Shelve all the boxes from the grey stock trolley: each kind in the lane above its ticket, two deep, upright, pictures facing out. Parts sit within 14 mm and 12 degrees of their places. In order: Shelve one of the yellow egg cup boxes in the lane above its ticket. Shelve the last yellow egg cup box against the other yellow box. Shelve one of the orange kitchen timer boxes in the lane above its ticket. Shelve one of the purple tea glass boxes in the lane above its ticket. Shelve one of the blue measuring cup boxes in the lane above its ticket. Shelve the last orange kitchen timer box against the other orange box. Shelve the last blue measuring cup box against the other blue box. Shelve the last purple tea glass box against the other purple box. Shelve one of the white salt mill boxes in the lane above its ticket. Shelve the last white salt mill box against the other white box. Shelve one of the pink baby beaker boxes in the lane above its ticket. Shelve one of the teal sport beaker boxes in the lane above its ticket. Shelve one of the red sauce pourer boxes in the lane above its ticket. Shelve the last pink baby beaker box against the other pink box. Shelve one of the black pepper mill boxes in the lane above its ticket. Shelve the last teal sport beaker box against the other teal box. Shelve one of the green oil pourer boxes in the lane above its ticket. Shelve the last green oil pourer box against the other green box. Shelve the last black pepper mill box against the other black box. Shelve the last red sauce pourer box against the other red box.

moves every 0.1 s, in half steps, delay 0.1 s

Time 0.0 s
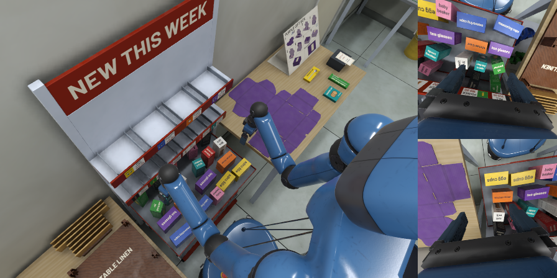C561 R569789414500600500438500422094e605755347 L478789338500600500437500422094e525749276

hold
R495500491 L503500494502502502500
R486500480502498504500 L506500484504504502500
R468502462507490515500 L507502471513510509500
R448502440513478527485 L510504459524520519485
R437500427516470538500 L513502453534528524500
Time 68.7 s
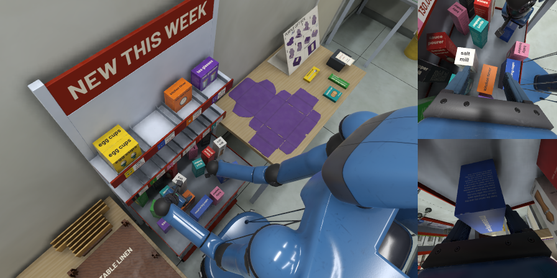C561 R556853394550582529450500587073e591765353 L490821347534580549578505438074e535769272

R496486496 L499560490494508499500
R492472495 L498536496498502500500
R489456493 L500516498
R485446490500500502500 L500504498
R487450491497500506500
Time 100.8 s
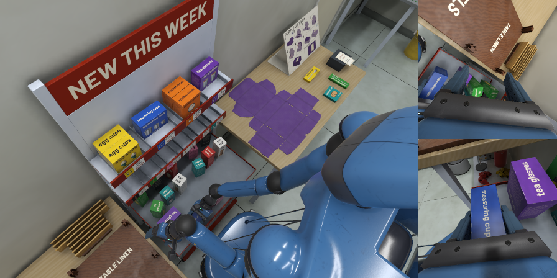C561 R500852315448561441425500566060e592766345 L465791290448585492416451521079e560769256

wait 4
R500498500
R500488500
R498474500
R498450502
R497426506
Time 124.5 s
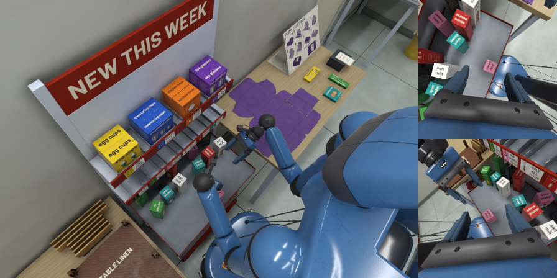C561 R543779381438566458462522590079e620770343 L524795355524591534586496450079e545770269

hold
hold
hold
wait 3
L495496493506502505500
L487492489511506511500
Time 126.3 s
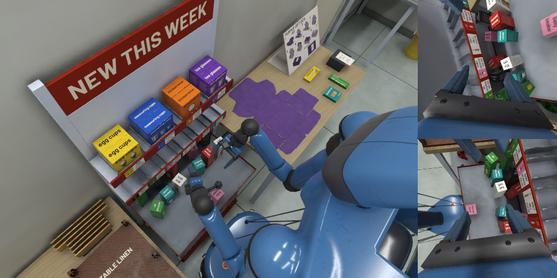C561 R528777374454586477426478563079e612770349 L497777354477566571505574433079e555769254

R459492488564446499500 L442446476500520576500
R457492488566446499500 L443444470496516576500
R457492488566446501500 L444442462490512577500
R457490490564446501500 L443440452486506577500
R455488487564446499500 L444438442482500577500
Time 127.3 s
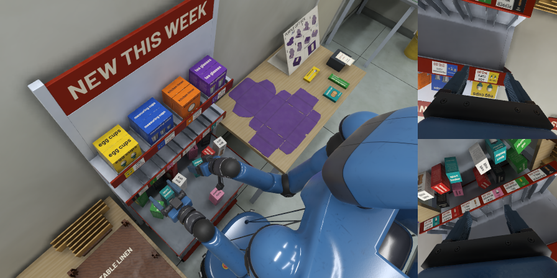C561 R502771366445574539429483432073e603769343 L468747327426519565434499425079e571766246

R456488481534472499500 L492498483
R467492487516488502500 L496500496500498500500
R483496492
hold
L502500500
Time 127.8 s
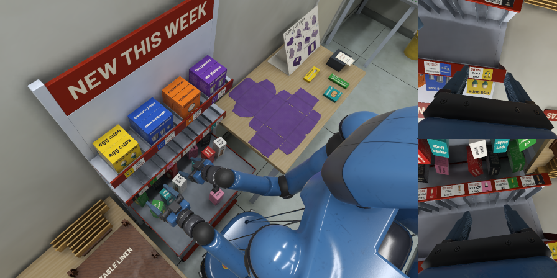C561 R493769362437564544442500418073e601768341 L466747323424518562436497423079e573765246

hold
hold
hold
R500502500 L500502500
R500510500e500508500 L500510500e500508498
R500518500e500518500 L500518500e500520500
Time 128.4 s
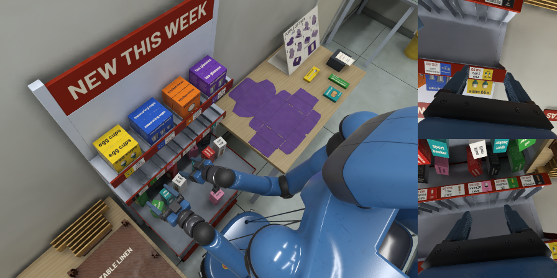C561 R493769362437564544442500418073e601768341 L466747323424518562436497423079e574765246

R500526500e500528500 L500526500e498530500
R500534500e500536500 L500534500e500536500
R500544500e502540500 L500544500e502540498
R500550500e504542500 L500552500e504540496
R500548500e504542500 L500548500e502540496
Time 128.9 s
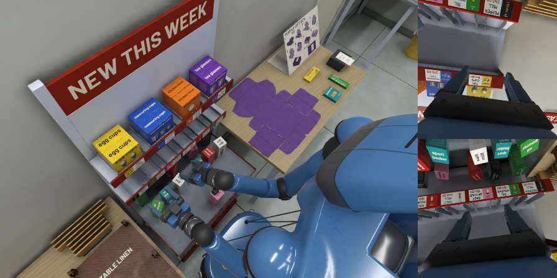C561 R493778362437564544442500418073e601776341 L466756323424518562436497423079e574773246

R500542500e502540500 L500540500e500540498
R502538500e500540500 L500538500e500540500
R502538500e500540500 L500540500e500540500
R500538500e498540500 L500538500e498540500
R500538500e498540500 L500538500e500540500
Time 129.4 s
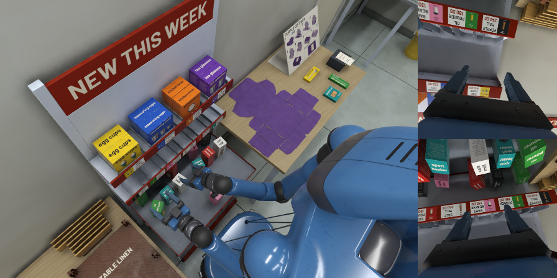C561 R494790362437564544442500418073e602788341 L466768323424518562436497423079e574784246

R500538500e498540500 L500536500e498540500
R500540500e500540500 L500540500e500540498
R500538500e500540500 L500538500e500540498
R500540500e500540500 L502540500e500540498
R500540500e500540500 L500542500e500540498
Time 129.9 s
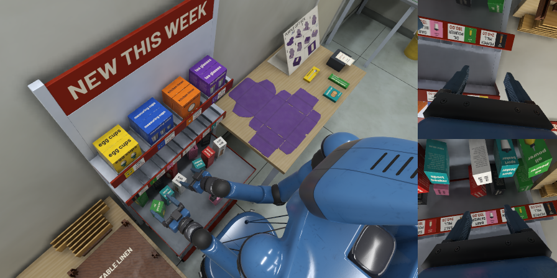C561 R493802362437564544442500418073e602799341 L466779324424518562436497423079e574795246

R500538500e500540500 L500540500e500540500
R500538500e500540500 L500536500e500540500
R500538500e500540500 L500538500e500540500
R500538500e500540500 L500538500e500540500
R500538500e500540500 L500538500e500540500
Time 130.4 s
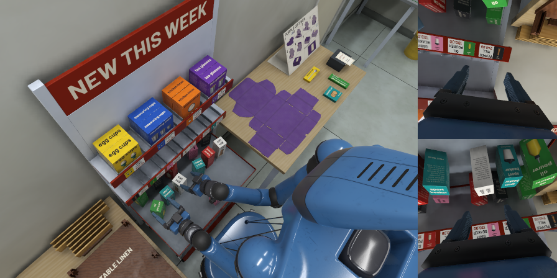C561 R493813362437564544442500418073e602810341 L466791324424518562436497423079e574807246

R500538500e500540500 L500538500e500540500
R500538500e500540500 L500538500e500540500
R500538500e500540500 L500538500e500540500
R500538500e498540500 L500536500e500540500
R500532500e496538500 L500532500e498540502
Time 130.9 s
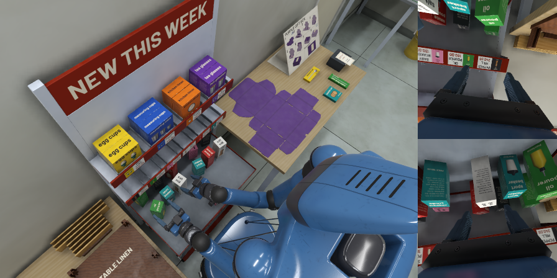C561 R493824362437564544442500418073e602821341 L466802324424518562436497423079e574818246

R500522500e494534499 L500522500e496536502
R500512498e496520500 L500512500e498520500
hold
R502500500
hold
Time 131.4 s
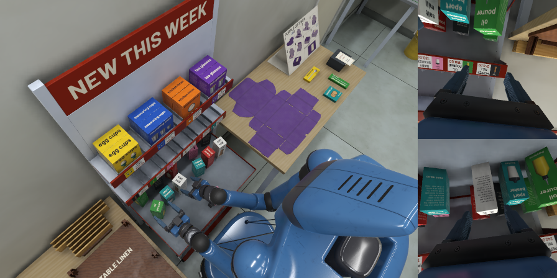C561 R493829362437564544442500418073e601828341 L466807324424518562436497423079e573825246

hold
hold
R491510507
R482522514
R471534523
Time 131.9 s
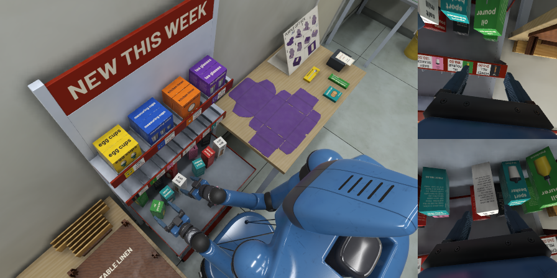C561 R492830363437564544442500418073e601828342 L466807324424518562436497423079e573825246

R463542528
R463538526
R470532521500498500500
R478524516
R483518512
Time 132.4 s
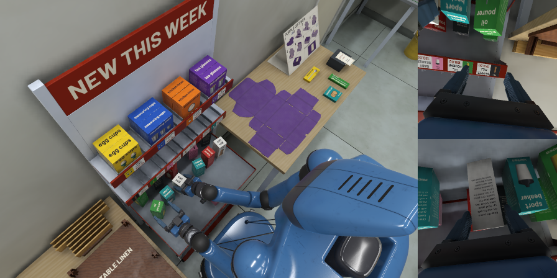C561 R483840370437564544443500418073e597827343 L466807324424518562436497423079e573825246

R487512509
R491508505500500500484
R498504504
R500502502
hold
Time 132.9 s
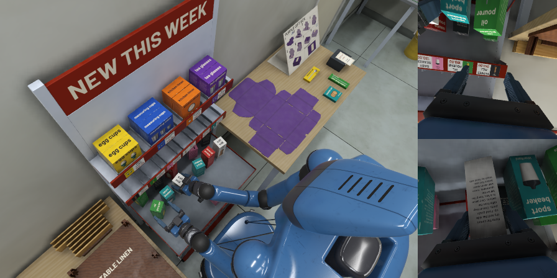C561 R481843372437564544443500418067e595826344 L466807324424518562436497423079e573825246

hold
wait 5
R500498500
R500486500
R500474500500498500500
R502472496500488500500
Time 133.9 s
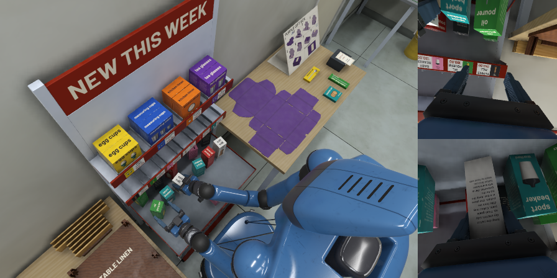C561 R481841372437564544443500418060e594826344 L466807324424518562436497423079e573825246

R507476491500474500500
R512486485500458500500
R514494481500444500500
R518500480500438500500
R518500480500438502500
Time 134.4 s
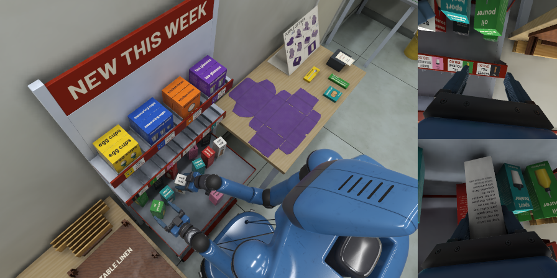C561 R483837368426565518477500403060e600827346 L466807324424518562436497423079e573825246

R520500478500438502500
R520498478502438500500
R520498480502444500500
R518496482500454500500
R516496486500468500500
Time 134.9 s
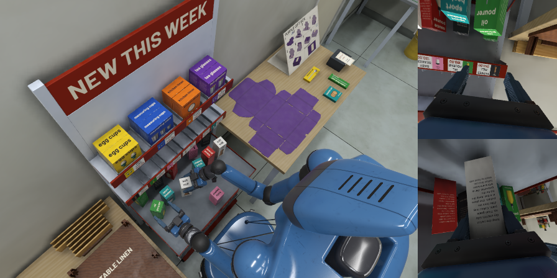C561 R489837363427564476532500405060e602828350 L466807324424518562436497423079e573825246

R513496491500482500500
R507498495500492500500
hold
hold
R500510500
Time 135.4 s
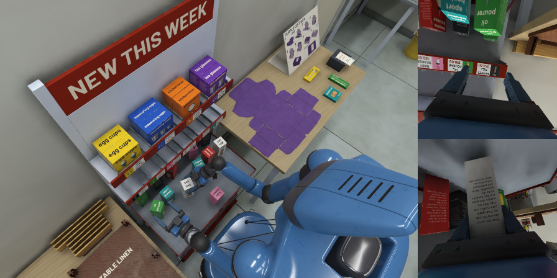C561 R491837361431564467544500410060e601827351 L466807324424518562436497423079e573825246

R500520500
R502522500
R502520500
R500514500
R500510500500500500513
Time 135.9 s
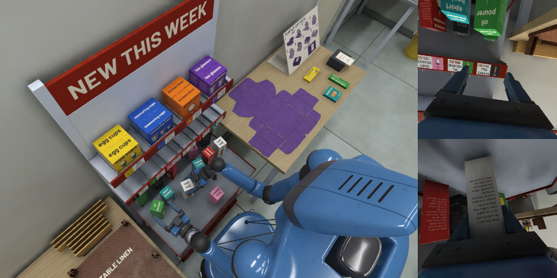C561 R491842361431564467543500410060e602828351 L466807324424518562436497423079e573825246

hold
R500502500
hold
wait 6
R502498500
R510492505
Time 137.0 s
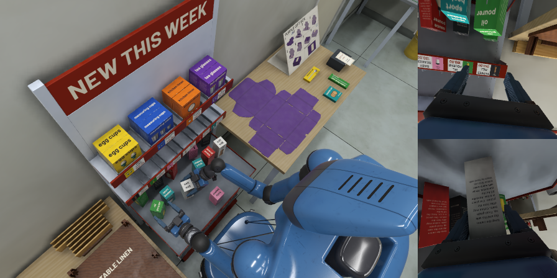C561 R491843361431564467543500410073e602828350 L466807324424518562436497423079e573825246

R517484508
R527474513
R536464518 L502500500
R548456523 L510508505
R555452528500502500500 L520520516498502498500
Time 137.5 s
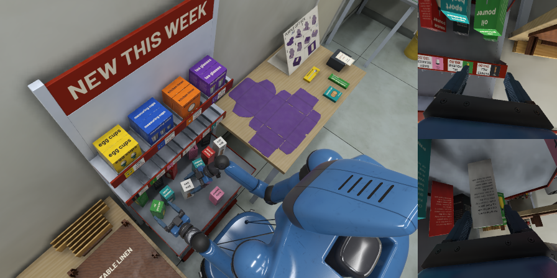C561 R497837364431564467543500410073e605828350 L466807324424518562436497423079e573825246

R563462537500520504500 L541540530494510495500
R570478547501540506506 L558558544491520491500
R576492558503552510500 L569568551487528489500
R579502568503558512500 L573572556487532487500
R575510576503562512500 L574576558486532484500
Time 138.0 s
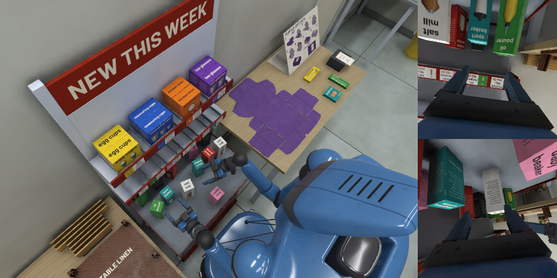C561 R515829375422561487519503402073e620830343 L479820333434527570426497432079e574823239

R568516577503564512500 L575576556486532484500
R562522579503564512500 L567566549487528489500
R558526578503562510500 L558556542491522491500
R554528580503562510500 L541540530495512493500
R552530580503562512500 L524522519
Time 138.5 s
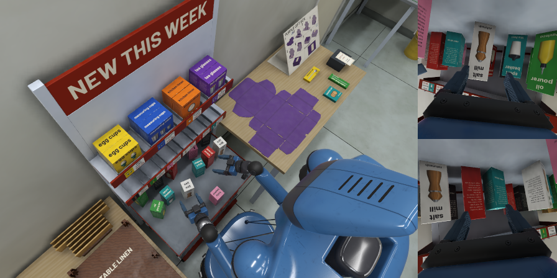C561 R534834397422552535461504408079e639827328 L498839347458543580411499454079e568824235

R549530571503558510500 L511510509500502500500
R544526563503548508500
R531520547503530506500
R519514530502514502500
R511506513
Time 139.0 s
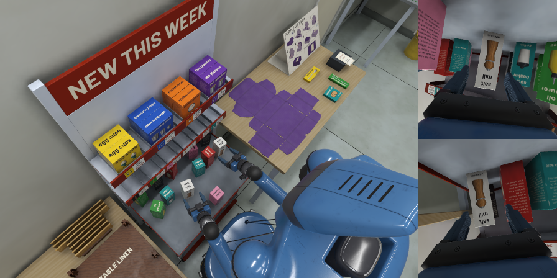C561 R546841415442544568424500435079e642825326 L501842350461543581410500456079e566824234

hold
R500500500
hold
R498502502 L498500502
R493508511 L493506509
R486514523 L486514521
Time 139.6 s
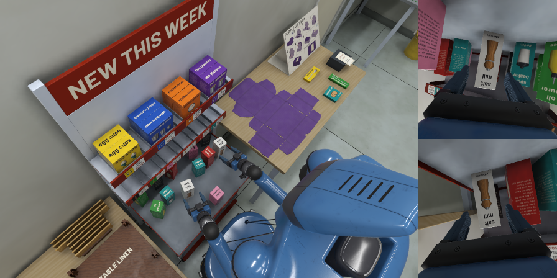C561 R547842416444544570422500437079e642826325 L501842350461543581410500456079e566824235

R474522536 L480522538
R465528545 L475526552
R465526543 L477524550
R472520533 L482520540
R479514524 L487516529
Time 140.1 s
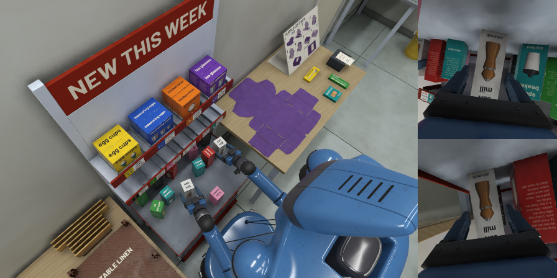C561 R540848426444544570422500437079e632828332 L495848360460543581410500456079e559827244

R484510518 L490512521
R489508513 L492508515
R493506509 L495504510
L497502506
L500500502
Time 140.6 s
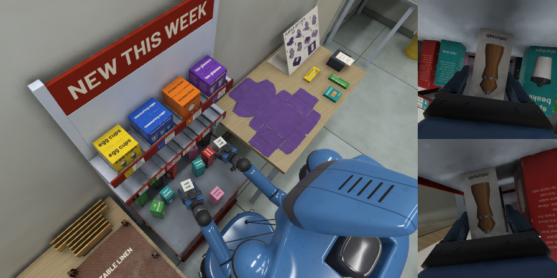C561 R536851431444544570422500437079e628829336 L492851366461543581410500456079e556829250

hold
R500498500500502500478 L500500498498500500478
L500500500
hold
R500500500
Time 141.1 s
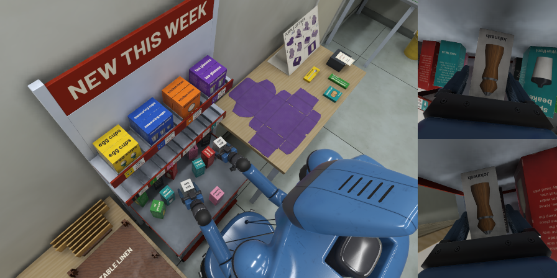C561 R536851431444544570422500438079e627829336 L492851366461544581410500456079e556829250

R500500500
hold
hold
hold
hold
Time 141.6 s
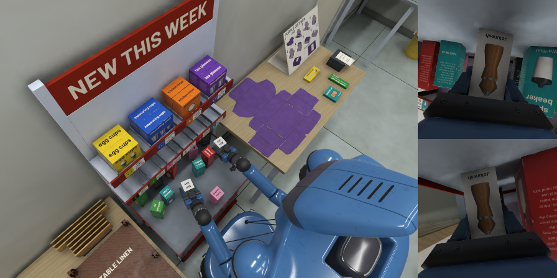C561 R536851431444544570422500438060e627829336 L492851366461544581410500456060e556829250

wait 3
L500498500
L500486500
L500470502
L501450506502498500500
L503430510502494500500
L506412521500490500500
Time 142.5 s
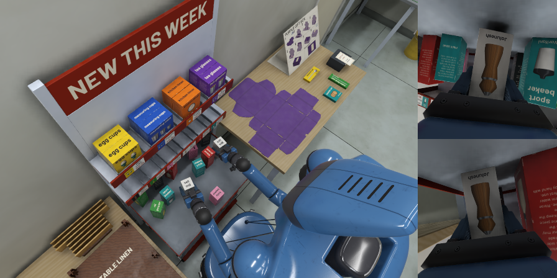C561 R536851431444544570422500438060e627829336 L492845367460544581410500456060e555829251

L511402533500488500500
L512398541500484500500
L514398544500482500500
L514398544500482500500
L514400544500482500500
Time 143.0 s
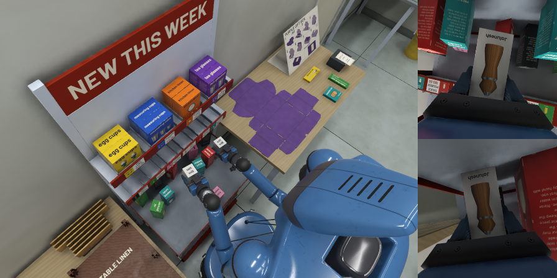C561 R536851431444544570422500438060e627829336 L495819376450544574417500444060e548830265

L512400541500482500500
L512398539500482500500
L514398540500482500500
L514400540500484500500
L512408535500488500500
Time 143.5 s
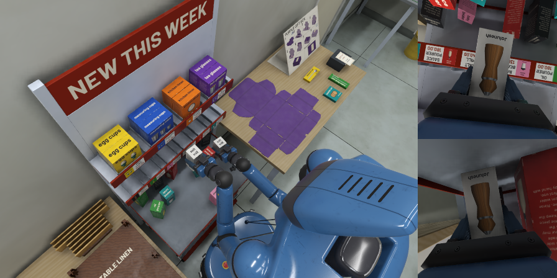C561 R536851431444544570422500438060e627829336 L499791387437544564428500430060e544823296

L509422529500492500500
L506444521
L505464513502498500500
L503484506
hold
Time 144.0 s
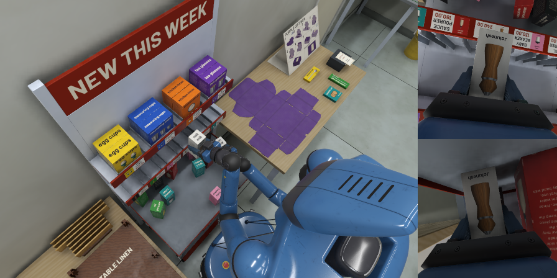C561 R536851431444544570422500438060e627829336 L501772394433544560434500425060e544813315

hold
L498498498
hold
L500498500
L495500506
